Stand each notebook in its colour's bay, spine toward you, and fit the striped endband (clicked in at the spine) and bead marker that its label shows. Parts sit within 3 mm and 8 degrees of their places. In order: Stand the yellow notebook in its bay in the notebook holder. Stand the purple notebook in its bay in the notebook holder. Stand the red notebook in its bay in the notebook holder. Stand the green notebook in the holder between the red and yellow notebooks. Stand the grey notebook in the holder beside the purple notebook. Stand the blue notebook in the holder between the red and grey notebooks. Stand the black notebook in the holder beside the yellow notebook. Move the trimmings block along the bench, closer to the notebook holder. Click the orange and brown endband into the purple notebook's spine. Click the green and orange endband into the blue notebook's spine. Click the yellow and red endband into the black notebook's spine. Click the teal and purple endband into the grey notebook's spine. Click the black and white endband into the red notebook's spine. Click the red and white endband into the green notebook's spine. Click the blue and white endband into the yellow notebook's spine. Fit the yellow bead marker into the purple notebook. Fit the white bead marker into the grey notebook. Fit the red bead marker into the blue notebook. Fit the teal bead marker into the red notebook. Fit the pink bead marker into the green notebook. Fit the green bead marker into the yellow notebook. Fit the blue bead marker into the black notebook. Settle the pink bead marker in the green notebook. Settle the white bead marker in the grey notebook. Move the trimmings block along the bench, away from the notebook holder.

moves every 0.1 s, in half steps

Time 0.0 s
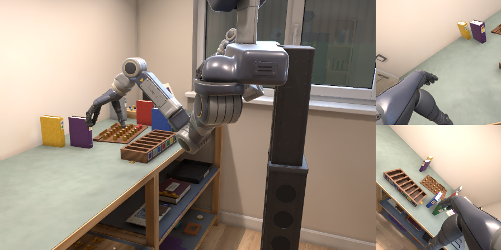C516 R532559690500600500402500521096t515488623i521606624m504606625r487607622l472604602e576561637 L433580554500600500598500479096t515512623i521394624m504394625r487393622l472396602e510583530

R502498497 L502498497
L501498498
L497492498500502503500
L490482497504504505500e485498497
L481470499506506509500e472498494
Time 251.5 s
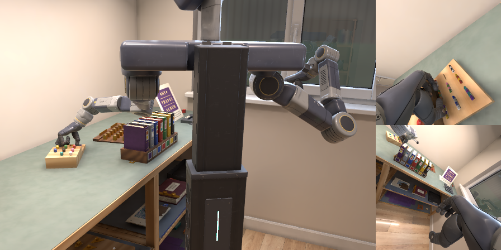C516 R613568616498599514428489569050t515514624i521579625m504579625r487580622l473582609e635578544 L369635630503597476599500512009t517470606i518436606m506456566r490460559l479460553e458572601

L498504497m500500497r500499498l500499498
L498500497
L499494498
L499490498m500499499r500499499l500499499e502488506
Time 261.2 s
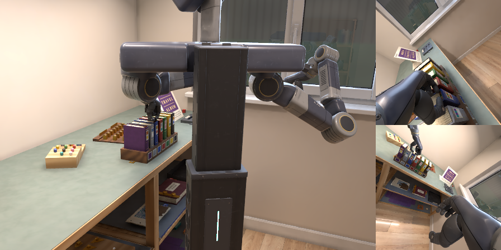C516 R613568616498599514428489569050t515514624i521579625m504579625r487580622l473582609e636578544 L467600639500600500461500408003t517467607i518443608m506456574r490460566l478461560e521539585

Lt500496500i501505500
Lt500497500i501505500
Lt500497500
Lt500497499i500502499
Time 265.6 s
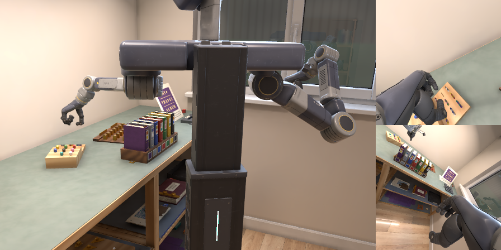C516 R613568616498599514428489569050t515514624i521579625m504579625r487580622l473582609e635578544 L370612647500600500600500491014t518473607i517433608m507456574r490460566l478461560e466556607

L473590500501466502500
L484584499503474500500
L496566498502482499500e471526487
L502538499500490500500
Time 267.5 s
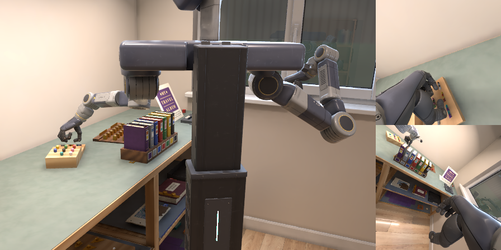C516 R613568616498599514428489569050t515514624i521579625m504579625r487580622l473582609e635578544 L367632647500600499599500512014t518473607i517433608m507456574r490460566l478461560e456567603

L499512498
L499516498
L500514497
L500514497
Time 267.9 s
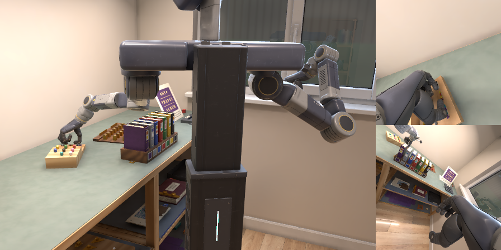C516 R613568616498599514428489569050t515514624i521579625m504579625r487580622l473582609e635578544 L367635647500600499599500512014t518473607i517433608m507456574r490460566l478461560e455568603

L500514497
L500514497502500499500t499500500
L500516497
Lt500495500i500504501
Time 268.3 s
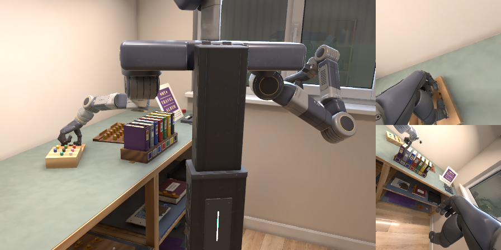C516 R613568616498599514428489569050t515514624i521579625m504579625r487580622l473582609e635578544 L366635647499600501599501512013t517473606i518433607m507456574r490460566l478461560e454569602

hold
hold
Lt500501500i500504501
L500516497t501500500i500502500
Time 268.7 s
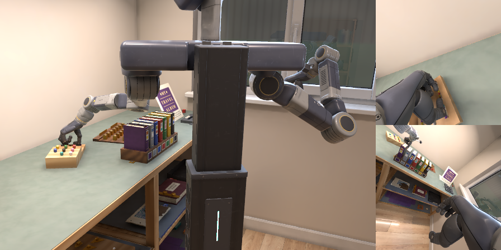C516 R613568616498599514428489569050t515514624i521579625m504579625r487580622l473582609e635578544 L367635647499600501599501512010t517471606i518436607m507456574r490460566l478461560e454569602

Lt501497499i501503499m500500497r500500498l501500498
Lt501494498i501504498r500500497
Lm500500497l501499497
Lt500495498m500500497r500500497
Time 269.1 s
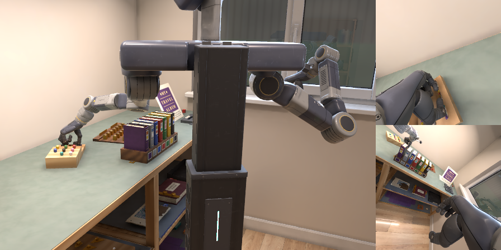C516 R613568616498599514428489569050t515514624i521579625m504579625r487580622l473582609e635578544 L367636647499600501599501512009t518471606i518436607m507456571r490460563l479461558e454569602

Lm500500497r500500497l501500497
hold
Lm500500497r500500497l500500498
Lm500500497l500500498
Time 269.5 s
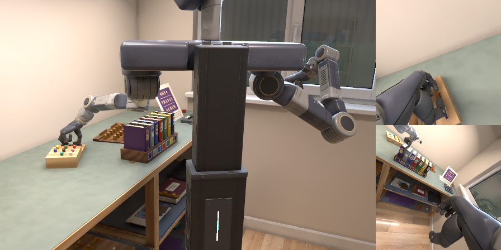C516 R613568616498599514428489569050t515514624i521579625m504579625r487580622l473582609e635578544 L367636647499600501599501512009t517471606i518436607m507456568r490460560l479460554e454569602

L500514497
L500512497m500500497r500499497l500499498
L500508497
L500504497
L500500497m500499498r499499499l500499499
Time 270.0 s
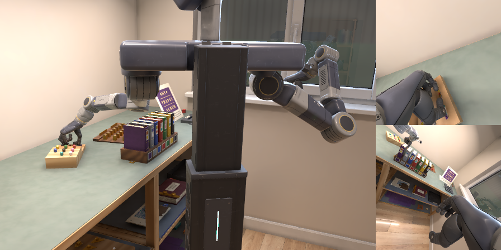C516 R613568616498599514428489569050t515514624i521579625m504579625r487580622l473582609e635578544 L367635647500600500599500512009t517471606i518436607m507456564r490459557l479459552e454569602

L500496497
L500490497r499499499l500499499
L500486497t500494498i501507498r500498499
L500474497500504500500
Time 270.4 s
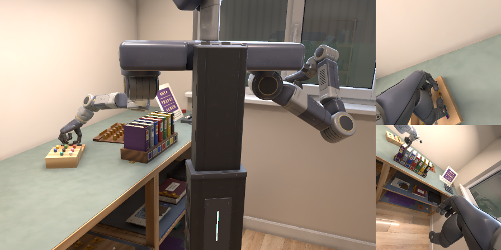C516 R612568616498599514428489569050t515514624i521579625m504579625r487580622l473582609e635578544 L367634647500600500599500512010t517471606i518436608m507455563r490458556l478458551e455568603

L503458498502512499500i501507497
L522450503504522495500e539466516
L551458512504530495500e559466516
L572466517504536495500e571466512
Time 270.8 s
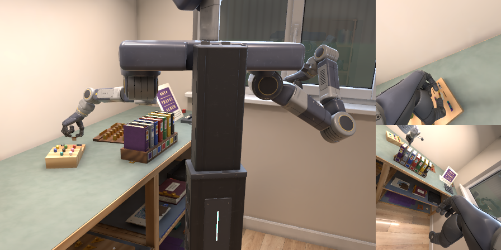C516 R612568616498599514428489569050t515514624i521579625m504579625r487580622l473582609e635578544 L372625649503600502600497497010t517471607i518437608m507455563r490457556l478458551e464562606

L579468519504536495500
L577470521504536495500
L574470520502538493500
L574470520504538492500e547458500
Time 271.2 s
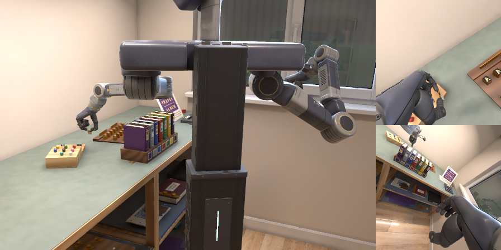C516 R613568616498599514428489569050t515514624i521579625m504579625r487580622l473582609e635578544 L390618654508600504595494469010t517471607i518437608m507455563r490457556l478458551e479555606

L574472520505536494500e543460498
L574472520505536494500e541464495
L574470520502536493500e535466494
L574470520502536493500e534464492
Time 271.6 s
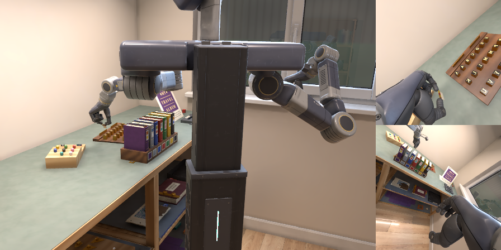C516 R613568616498599514428489569050t515514624i521579625m504579625r487580622l473582609e635578544 L407612659513599504583491444010t517471607i518437608m507455563r490457556l478458551e488546605

L575470522505538494500
L575470522505538494500
L577470521504536492500
L577470521504536492500e525472490
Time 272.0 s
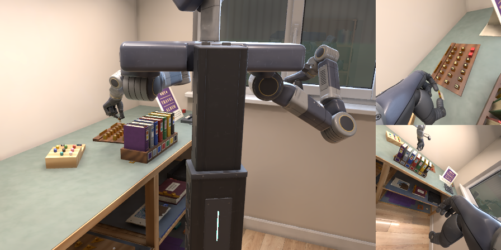C516 R613568616498599514428489569050t515514624i521579625m504579625r487580622l473582609e636578544 L424605664519598503564490423010t517471607i518437608m507455563r490457556l478458551e495540603

L575468522505536494500e520468490
L575470522505536494500e514470492
L575472522504536492500
L574468523505536494500
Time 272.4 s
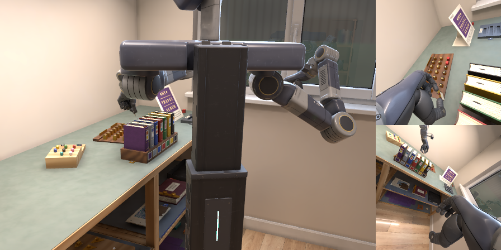C516 R613568616498599514428489569050t515514624i521579625m504579625r487580622l473582609e635578544 L441598669524597501540491409010t517471607i518437608m507455563r490457556l478458551e499534601

L575470522505536494500
L574470520505536494500e504476495
L573470521505538494500
L574468523505538494500
